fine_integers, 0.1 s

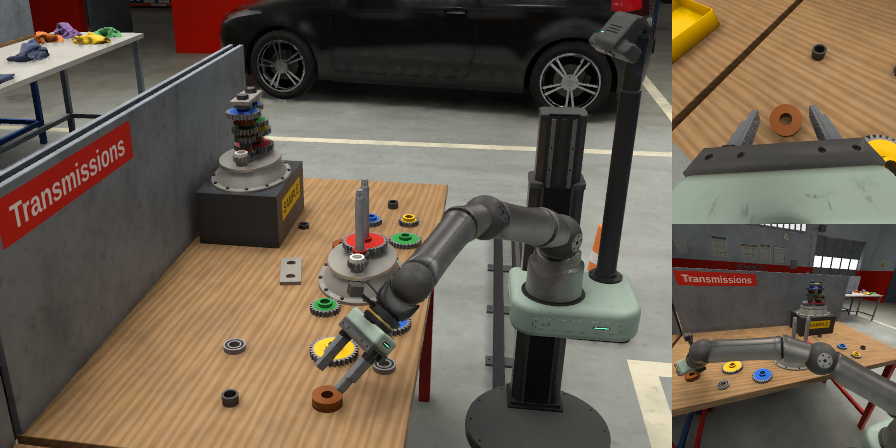R 759 -470 62, 45 -61 -65, -81 -59 0, 72. Camera 1920 -252 863, -91 -16 -39, -17 99 -2
75920,-47016,6171,22832,-11549,10412,7158

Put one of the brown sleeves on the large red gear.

76010,-47220,5471,22831,-11553,10410,7158
